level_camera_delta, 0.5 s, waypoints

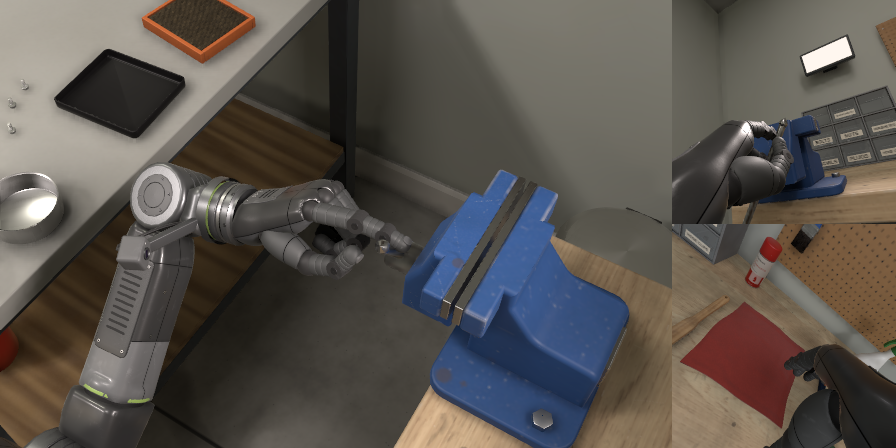R -145 400 -223, 0 100 0, 85 0 -52, 96, tips 15 -12 123, 21 106 124, 4 106 125, -13 107 122, -28 104 102. L 23 581 372, 73 35 -59, -49 87 -9, 0, tips 33 -78 95, 20 -112 120, 5 -40 64, -10 -37 59, -22 -37 55. Camera 1518, 0 80 60, 100 0 0

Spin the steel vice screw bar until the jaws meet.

R500500500500500500500 L486543476501501499500t500500499i512497498m500500500r500500500l500500500
